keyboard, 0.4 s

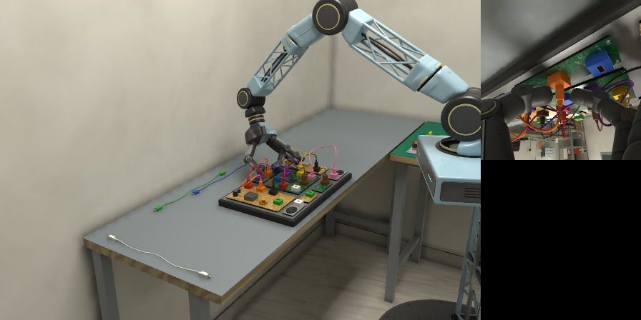R 87 684 1681, 21 85 -48, 96 -7 28, 22, tips 0 -23 158, 30 122 160, 0 23 160, -30 123 158. Base. Camera 739, -1 36 93, 100 3 0

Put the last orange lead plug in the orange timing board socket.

> d1 r18 x4 thumb 0 3 0 index 0 -1 1 middle 0 -1 0 ring 0 0 -1
